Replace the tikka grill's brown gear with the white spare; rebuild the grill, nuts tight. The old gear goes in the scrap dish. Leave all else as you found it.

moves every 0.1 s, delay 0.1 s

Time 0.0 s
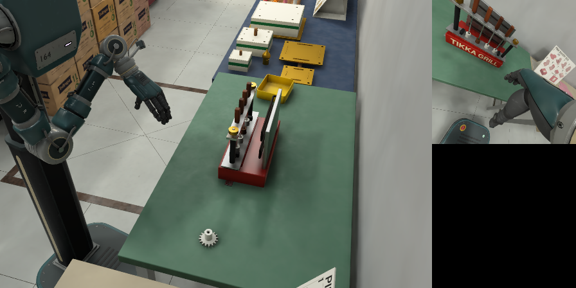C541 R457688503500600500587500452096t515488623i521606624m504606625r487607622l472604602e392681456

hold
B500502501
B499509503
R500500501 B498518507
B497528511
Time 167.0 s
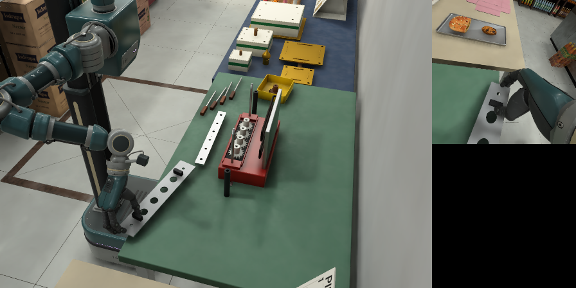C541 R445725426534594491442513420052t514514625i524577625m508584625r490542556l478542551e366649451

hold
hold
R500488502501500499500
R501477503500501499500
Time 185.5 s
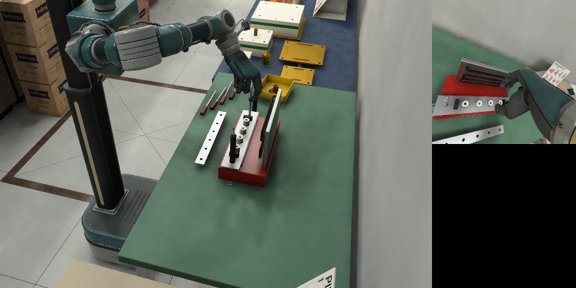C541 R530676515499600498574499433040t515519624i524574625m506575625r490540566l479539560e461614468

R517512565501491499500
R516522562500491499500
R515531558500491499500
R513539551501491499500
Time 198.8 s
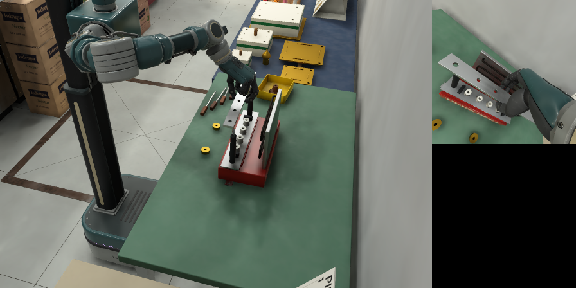C541 R527678509500600498596499471027t515525624i524567625m506567625r490542556l478542551e446617457

hold
hold
hold
R500499501
hold
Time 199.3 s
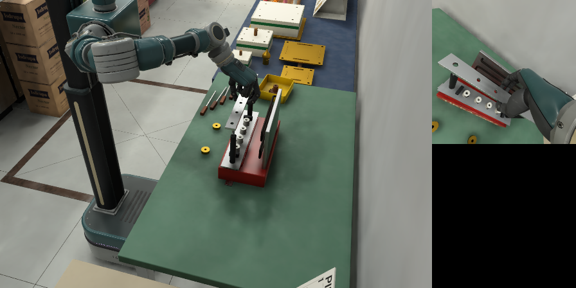C541 R527679509501600498596499471027t515525624i524567625m506567625r490542556l478542551e447617457

R501503501499499501500
R502507500497498502500
R502509500
R500507501499500501500
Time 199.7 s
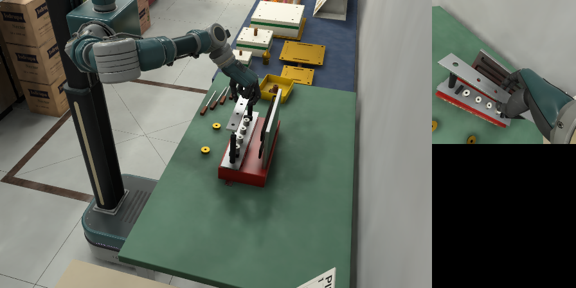C541 R528680508500600496596499472027t515525624i524567625m506567625r490542556l478542551e448618457

R499505502
R499504502
hold
R499500501
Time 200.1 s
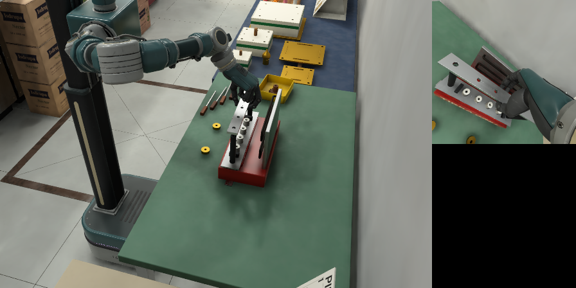C541 R528683508499600496596500472027t515525624i524567625m506567625r490542556l478542551e449619457

hold
hold
R499504501
R498509501
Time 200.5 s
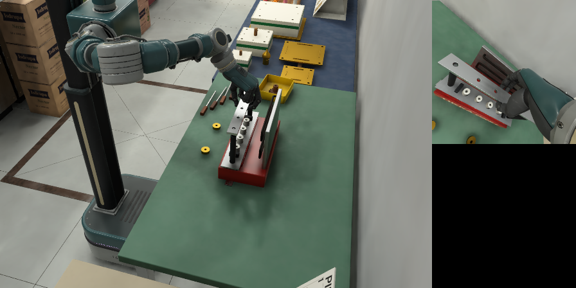C541 R528684508499600496596500472027t515525624i524567625m506567625r490542556l478542551e449619457

R498512501
R499511501
R500507502
R499502502
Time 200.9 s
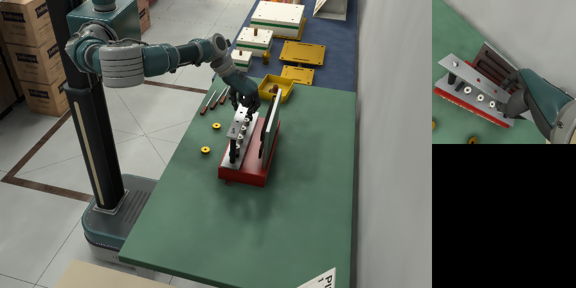C541 R528688508499600496596500472027t515525624i524567625m506567625r490542556l478542551e450621457

hold
hold
R500500501t500512497i499495499m500493498r499501500
Rt500504499i500498499m500498499r500501500
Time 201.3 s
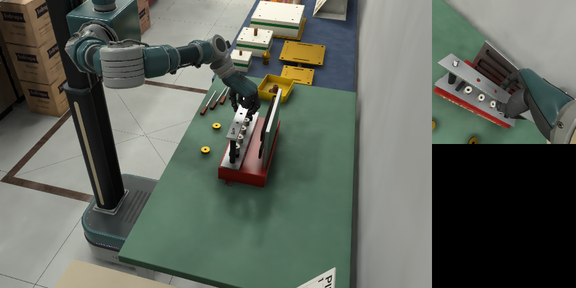C541 R528689508499600496596500472027t515525624i524567625m506567625r490542556l478542551e450621457

Rt500499500i500501500m500501500r500499500
Rt500499500r500499500
Rt500499500i500502500m500502500
R499498501t500498500i500503500m500503500
R498487502t500495500i500506500m500507500r500500501l500499501
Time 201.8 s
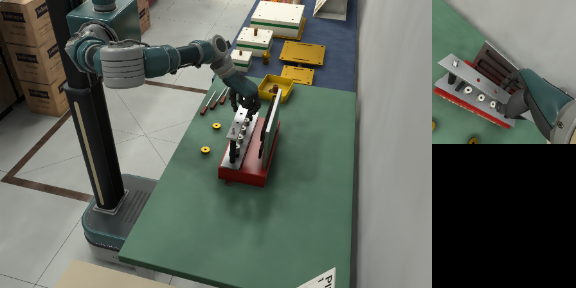C541 R528689508499600496596500472032t515522624i524569625m506569625r490542556l478542551e450621457

R493476503499501500500t500490500i500511501m500511500r500499504
R473479506500505499500m500510500r500499507l501498505
R454493508500509499500i500506500r500499506l501499504e481492492
R448516506501511499500l501498504e485501492
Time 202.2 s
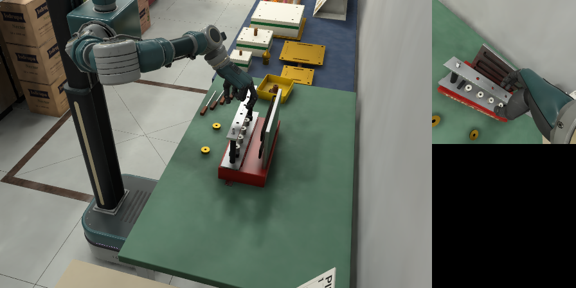C541 R521682510499600496595499468052t515513625i524579626m506580626r490540561l478540554e447619456

R453537503501512500500r500500502l501498503
R461552500501512500500i500501500r500500502
R469557499500511500500r500500502l500500502
R475557497500511499500r500500502
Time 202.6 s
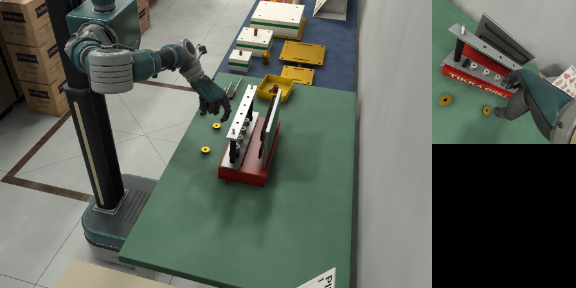C541 R503698510500600497588499452054t515512624i524581625m506581626r490540564l479538558e444623453

R481554495501510499500e513530500
R490543493501508499500l500501501e508524499
R499529492500505500500
R502514495
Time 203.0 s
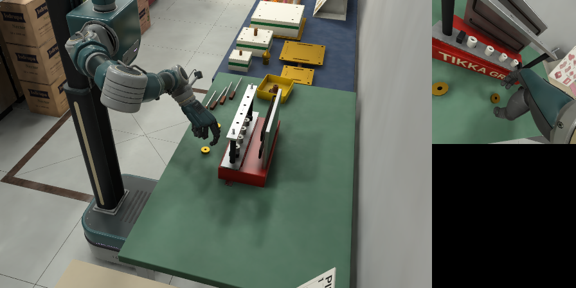C541 R497719507501600498581498441054t515512624i524581625m506581626r490540566l479539559e450635453

R501504499500501500500
hold
hold
R499508501t500503500i500497500m500497500
R499517501500499500500t500505500i500495500m500495500
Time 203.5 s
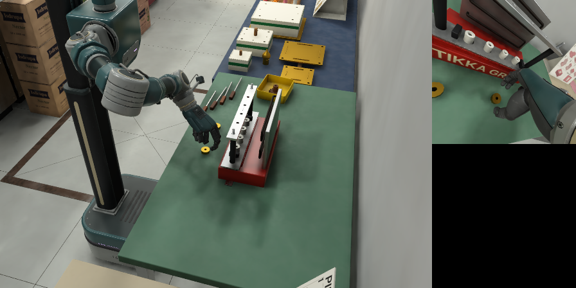C541 R498721506501600498580499440054t515512624i524581625m506581626r490540566l479539559e450637453

R498520501t500505500i500495500m500495500
R499516501t500505500i500495500m500494500
R499509501t500504500i500495500m500495500
Rt500504500i500495500m500494500
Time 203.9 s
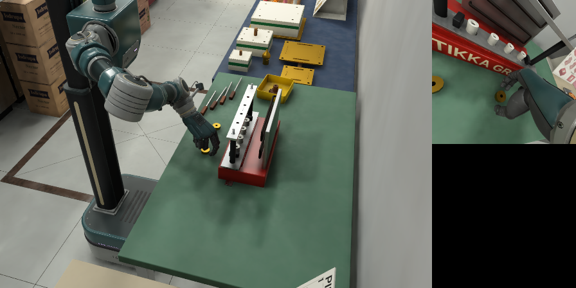C541 R497728506500600498581499441043t515517625i524576625m506575626r490540566l479539559e452641453

Rt500504500i500495500m500494500
Rt500504500i500495500m500494500
Rt500505500i500495500m500494500
Rt500505500i500495500m500494500
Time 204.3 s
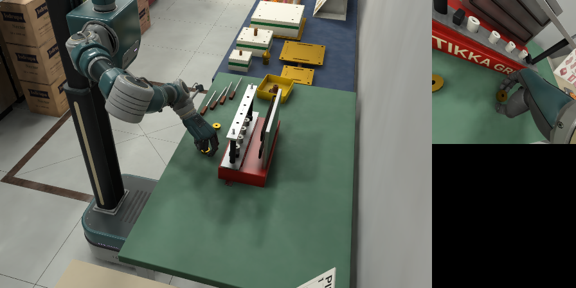C541 R497729506501600499581499441030t515522625i524568625m506567626r490540566l479539559e452642453

R500499501500501500500t500505500i500495500m500494500
Rt500500499i500495500m500499500
Ri500494500m500500499
R499500501500499500500t500508498i499498499m500495498
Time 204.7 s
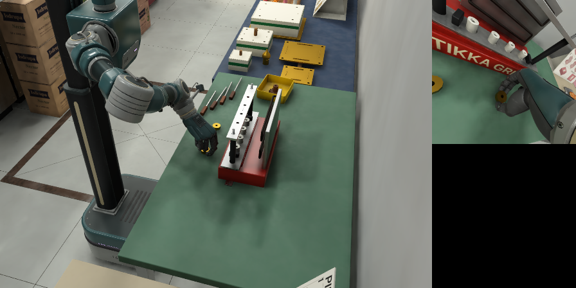C541 R498729506500600499580499440025t515524625i524564626m506564626r490540566l479539559e452642453

Rt501516497i499496498m500492497r500500497l500500498
R499494501t501514498i499498498m500494498l501500497
R500483501t501514498i499495499m500493498r500500497
R500468498500497500500t501514497i499494498r500500497l501501497e480486490
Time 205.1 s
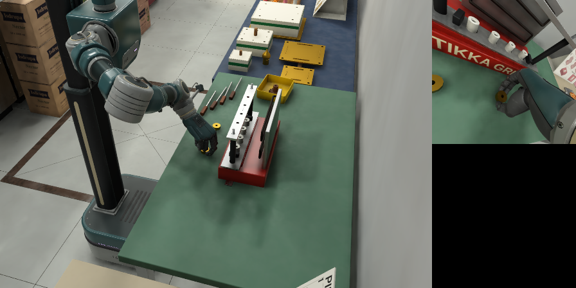C541 R497727506500600499581499441023t515526624i524564625m506563626r490540563l479539557e451640453

R500455491500492500500m499492497r500500497e460486481
R501448483500487500500t501515496i499493498m499491496r500500497l500500498e445483478
R503445478500483500500t502517496i499492498m499490496r500500497l500500498e438481481
R509445476500481500500t502518495m500490496l500500498
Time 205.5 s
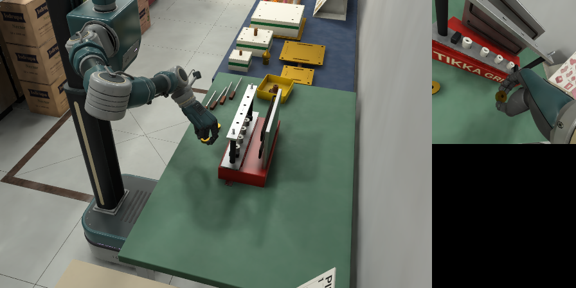C541 R498712502500600499586499449022t515526625i524563625m506563626r490540560l479540555e438635447

R516447475500480500500r500501497l500501498
R522450474499480500500
R527453473499480500500l500501499
R530456473499480500500t501518495i498492497r499501499l500501499
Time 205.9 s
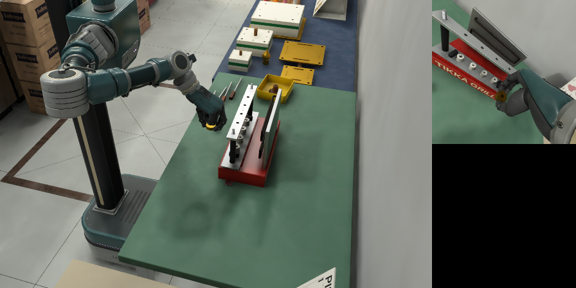C541 R504690491501600499597499475022t515526625i524563625m506563626r491541557l479541552e417631443

R530459474500481500500
R526469479500484499500
R517485486499489499500r500502499e505494502
R508498493e503497501
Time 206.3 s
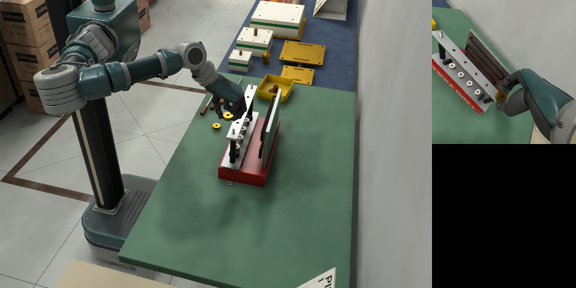C541 R516673480501600499600499501022t515526625i524563625m506563626r490542556l478542551e417628443

R502501499499498500500
R500501501
hold
hold
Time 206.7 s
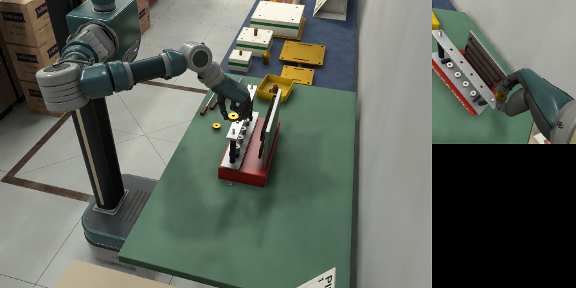C541 R518673478501600498600499506022t515526625i524563625m506563626r490543556l478542551e418627444

hold
hold
R498500502
R498500503
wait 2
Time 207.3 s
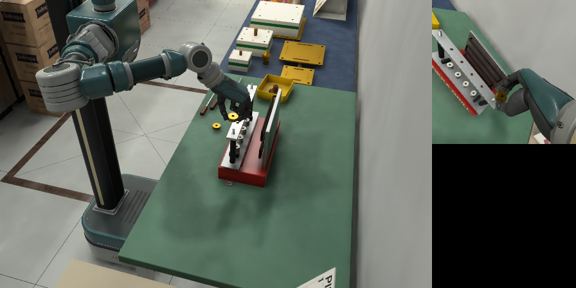C541 R518673478501600498600499506022t515526625i524563625m506563626r490543556l478542551e418628444

hold
R500508501498500499500
R501517501496500499500
R501518501
R500514501498500500500
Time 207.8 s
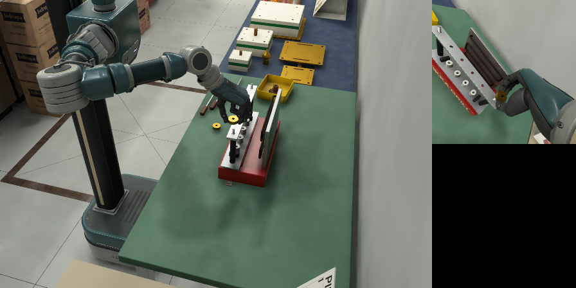C541 R518676478502600496600498506022t515526625i524563625m506563626r490543556l478542551e418628444

R499509501
R499506501
R499505501
hold
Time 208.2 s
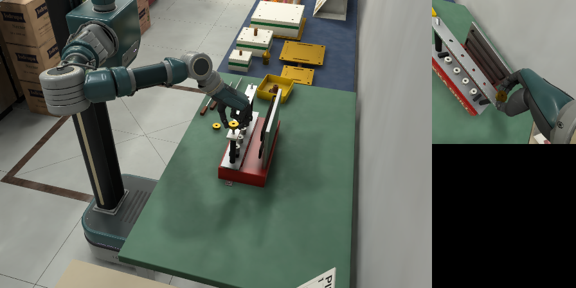C541 R519680478502600494600498506022t515526625i524563625m506562625r490543556l478542551e419629443

hold
R499501502500500500500
R499496502
R499491502
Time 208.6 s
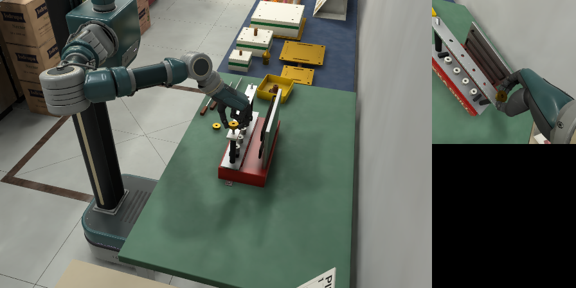C541 R519680478503600494600498506022t515526625i524563625m506562625r490543556l478542551e419629443

R499486502
R499483502
R499483501
R499489500
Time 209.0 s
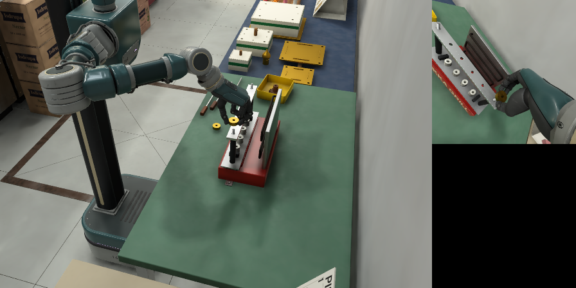C541 R519676478503600494600498506022t515526625i524563625m506562626r490543556l478542551e419628444

hold
hold
hold
R499508501501500501500
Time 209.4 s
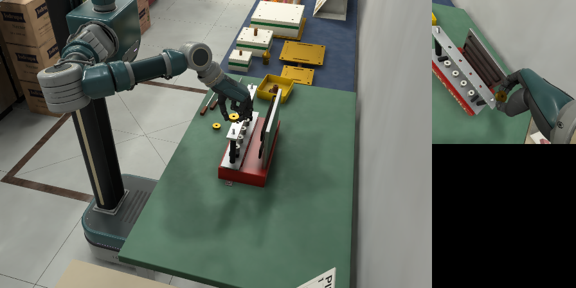C541 R519673478503600494600498506022t515526625i524563625m506562626r490543556l478542551e419628444

R499516500502500501500t500519495i499493499m500490496e499503499
R500517499502501501500
R500511500
R499508502
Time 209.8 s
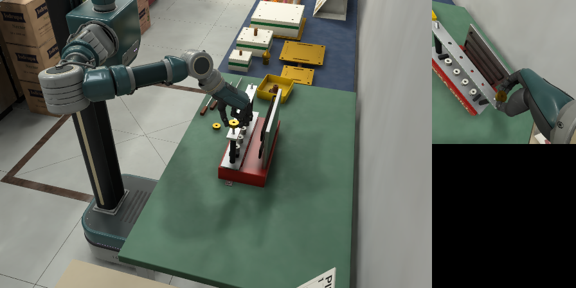C541 R519679477501600496600499505022t515526625i524563626m507563626r490543556l478542551e419628443

R499506502
hold
hold
hold
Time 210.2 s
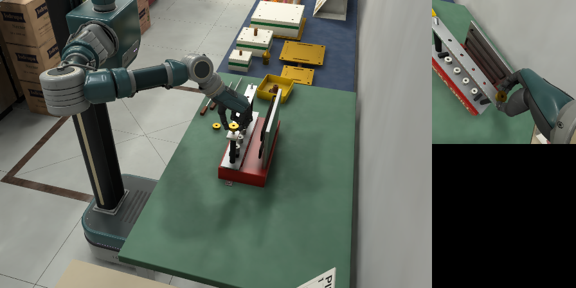C541 R519681478501600496600499505022t514526625i524563626m507563626r490543556l478542551e419629443

R499502502
R499505502t502518495i499493497m499489495
R499507501
R499506501
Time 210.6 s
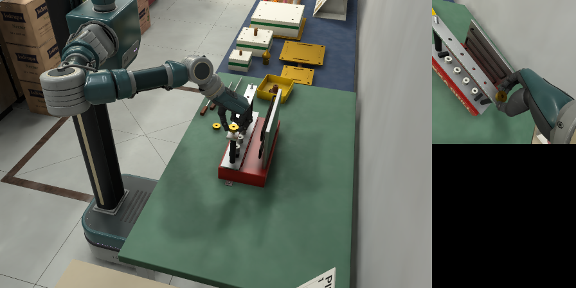C541 R519682478501600496600499505022t514526625i524563625m506563626r490543556l478542551e419630443

R499503502
hold
hold
R499501502500511500500t504521494i498492498m500488495
R499501502500524500500
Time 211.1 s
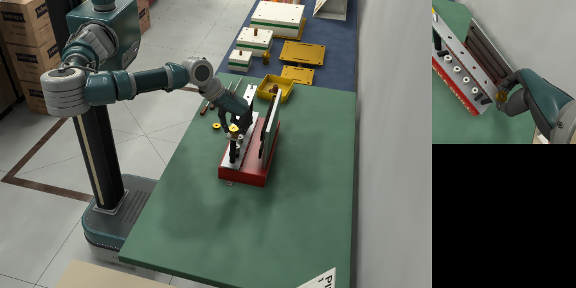C541 R519683477501600496600499505022t514526625i524563625m506563625r490543556l478542551e419630443

R498502502500539500500e518502503
R498503502500549499500
R499503502500556498500
R499502502499559498500
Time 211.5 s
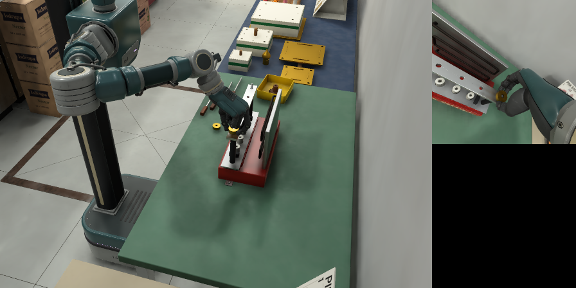C541 R519684477500600497590498457021t515527624i524563625m507563625r490543556l478542551e426629445

R498503502499561499500e552486524
R498503502500561499500
R498503502500561499500e546486530
R498503502500561499500e541480534
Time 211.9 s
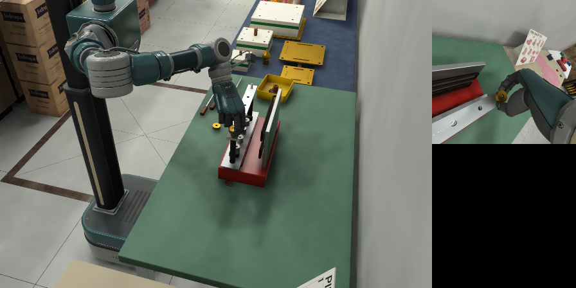C541 R519684477501600497527497404022t515527624i524563625m507563625r490543556l478542551e446624454

R498502502499561499500e536483534
R498502503500561499500e530490530
R498502503500561499500e525499523
R498502503500561499500
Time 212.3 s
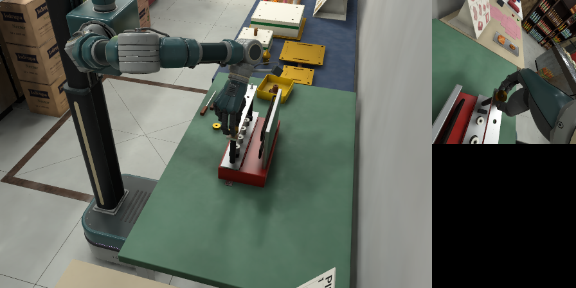C541 R518684477501600498444498417021t516527624i524563625m507563625r490543556l478542551e460617467

R499503503500560498500
R499503502501560498500
R498503503501561498500e501513494
R498503503501561498500
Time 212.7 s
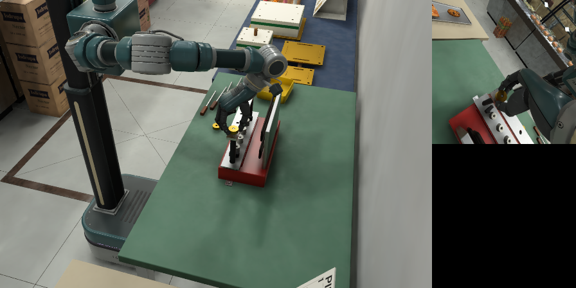C541 R518684478501600498401501489022t517526625i524563625m507562625r490543556l478542551e465621469

R499503503500561498500
R499503503501561498500
R499502503501561498500
R499502502501561498500
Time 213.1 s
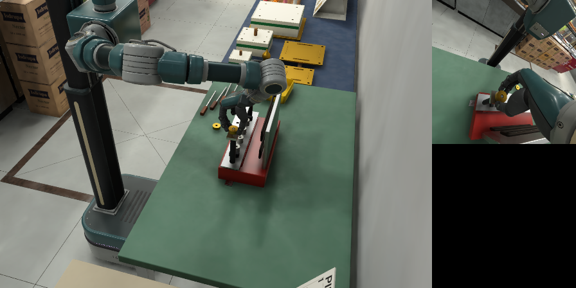C541 R518684478502600497427504569022t517525625i524562625m507561624r490543556l478542551e459624462

R498503502501561498500
R498502501501561498500e448507471
R498502501501561498500
R498503501500561498500
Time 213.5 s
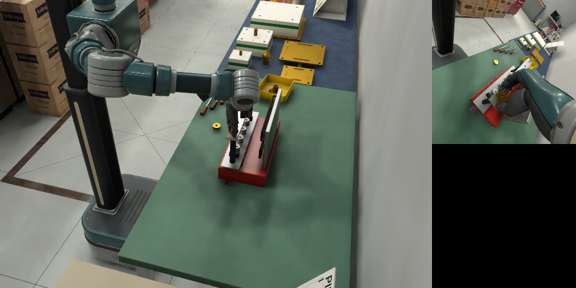C541 R519684478502600496516503599022t515525625i524562625m507561625r490543556l478542551e435625448

R498502502500555498500
R498502502501548498500
R497502502501542499500e479480503
R497502503501527499500
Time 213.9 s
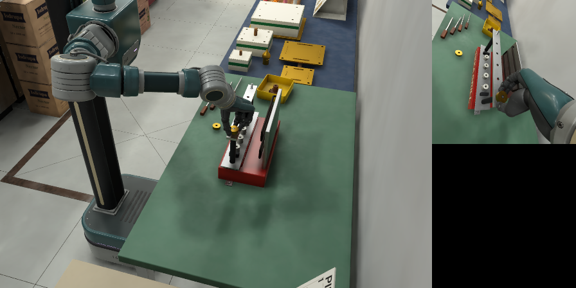C541 R519684478502600496574502567022t513525625i524562625m507562625r490543556l478542551e423622446

R497502503
hold
hold
Rt505517496i499495499m499490496
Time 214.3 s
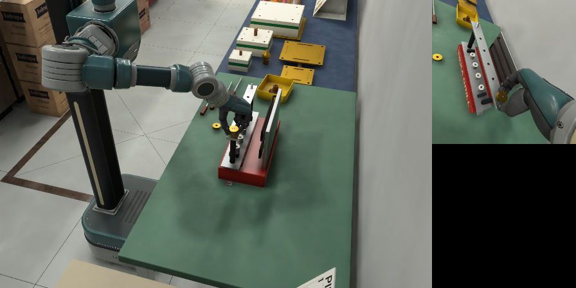C541 R519684478502600496588500548022t513526624i524562625m507563625r490543556l478542551e420617447

R497502503500497501500t502506499i500498500m500497499e500510496
R497501502500489501500t500499500i500501500m500501500e502520493
R497501502500479501500t500499500e506527492
R497501501499466502500t500498500i500502500m500501500e516534493
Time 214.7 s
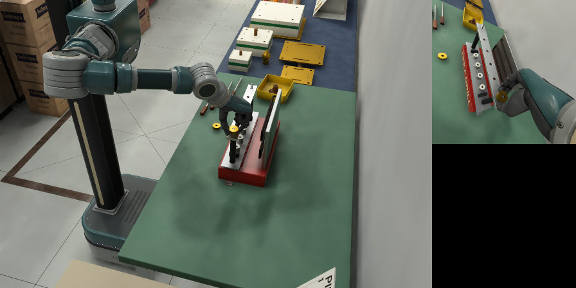C541 R519684478502600496583500556024t513525625i524564626m506565626r490543556l478542551e420620446

R498500501499454503500t500498500i500502500m500501500
R499500500500446503500t500495500i500506500m500506500r500499501l500499501
R499499501501442502500t501495500i500508500m500509499r500499502l501498503
R499499501501440502500t502497500r500498506l501498505
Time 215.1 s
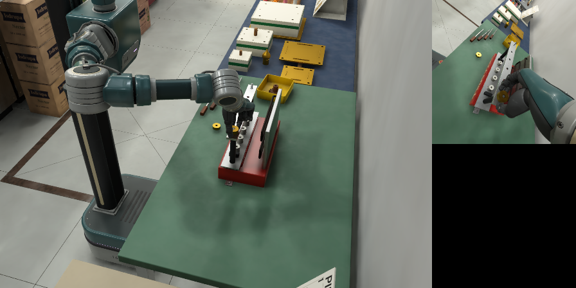C541 R518684478501600496529503596033t513521625i524568625m506569626r490542556l478541552e431630446

R499499502501440502500t502500500m500503500r500499504
R500499502500439502500m500499500r500499507e552498530
R500499502500439502500l500500502
R500498501499440502500r500499503
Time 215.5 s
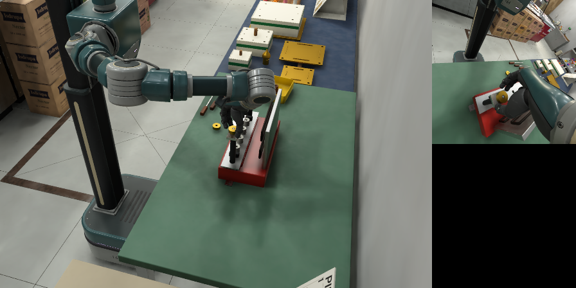C541 R518684478501600499446502584039t515520625i524573626m506574625r490541563l479539556e452631455

R499499500499440502500r500500502l500500502e531487530
R500499500499439501500l500500502e523474530
R500498500499439501500e514472525
R499498500498439502500
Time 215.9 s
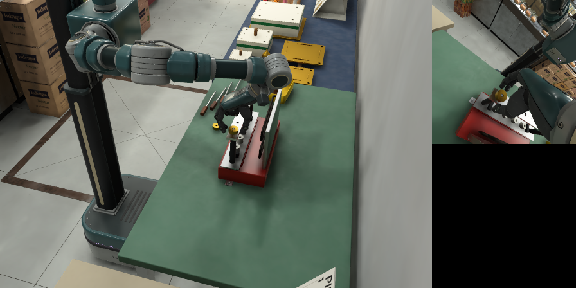C541 R519684478501600499400501502038t515520625i524573626m506573625r490540566l478539559e466623469

R500498500499440502500
R500499501500440502500e492485499
R500499501500440501500
R500499502500440501500
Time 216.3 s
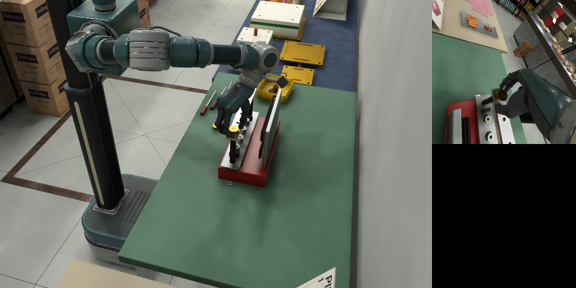C541 R519684478499600498426498432038t515520625i524573626m506573625r490541566l478539559e464618470

R500499502500440502500
R499499502500440502500e467493478
R499499502500440501500
R498500502500440501500
